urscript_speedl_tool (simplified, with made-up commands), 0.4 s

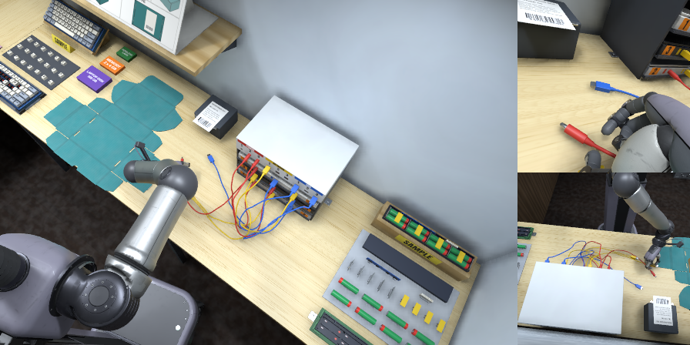R -228 1103 577, -4 88 46, 100 0 8, 12, tips 15 22 91, 14 57 91, 5 36 62, -9 34 55. Base. Camera 1130, 5 89 45, 100 -5 0

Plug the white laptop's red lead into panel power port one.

speedl(in_tool([0.022, 0.025, 0.042, -0.03, 0.00, 0.06]), a=5)
rq_move(218)
set_thumb([0.000, 0.000, 0.000])
set_index([0.000, 0.000, 0.000])
set_middle([0.000, 0.000, 0.000])
set_ring([0.000, 0.000, 0.000])
set_base([0.000, 0.000, 0.000])
